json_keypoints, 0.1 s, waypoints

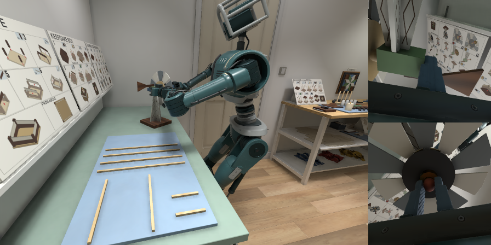R 446 -266 1025, 65 75 7, -69 55 48, 18. L 538 -154 1027, 75 -66 0, 66 75 5, 0. Base. Camera 286 948 1209, 2 -94 -34, -100 -3 4
{"right": {"points": [367.1, -355.9, 1015.6, 458.6, -276.0, 1015.4, 432.4, -255.0, 1033.7]}, "left": {"points": [447.6, -75.3, 1026.8, 544.4, -146.9, 1027.2, 531.3, -161.9, 1026.2]}, "base": [0.0, 0.0, 0.000]}

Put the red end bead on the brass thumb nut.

{"right": {"points": [367.0, -355.8, 1016.6, 452.3, -270.9, 1020.2, 438.6, -259.9, 1029.8]}, "left": {"points": [447.6, -75.2, 1026.8, 544.4, -146.7, 1027.2, 531.3, -161.8, 1026.3]}, "base": [-0.1, -0.6, -0.001]}
